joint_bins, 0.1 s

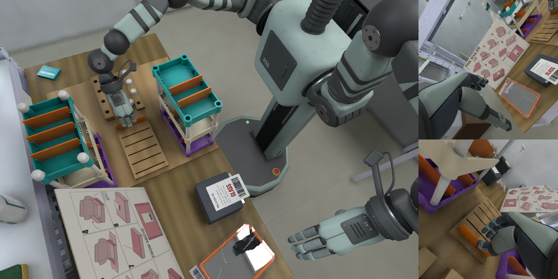R joints 108 13 41 55 11 -59 -99, 600 -79 872, -1 0 -100, -5 100 0, 16, tips 12 25 104, 18 54 106, 3 54 105, -10 54 102. L joints 160 -3 -86 109 -76 -30 -19, 341 447 1118, 0 0 -100, -100 0 0, 81, tips 13 10 103, 18 -89 104, 3 -89 105, -11 -90 102. Torso joints 651. Base. Camera 575 385 1576, -24 -37 -90, -91 41 8

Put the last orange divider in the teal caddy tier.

125 127 127 125 127 128 127 50 128 128 128 128 127 128 128 128 128 128 127 128 128 128 128 128 128 128 128 255 128 128 128 128 128 128 128 128 128 128 128 128 128 128 128 128
